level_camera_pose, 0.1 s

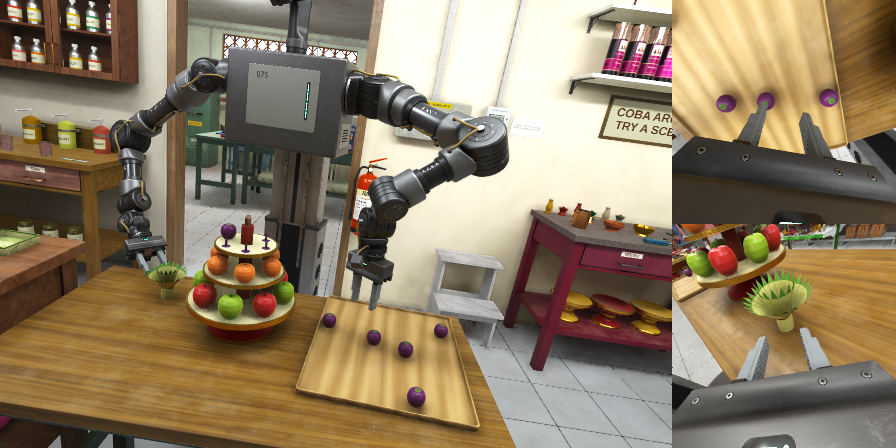R -471 524 1057, 65 37 -67, -72 0 -70, 45. L 131 454 876, 0 100 0, -73 0 68, 46. Base. Camera 578, 4 29 96, 99 -13 0
R382631514565537433428500430045 L533614469500600500427500568046 B500500500

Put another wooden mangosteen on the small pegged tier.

L541624468500600500425500566046
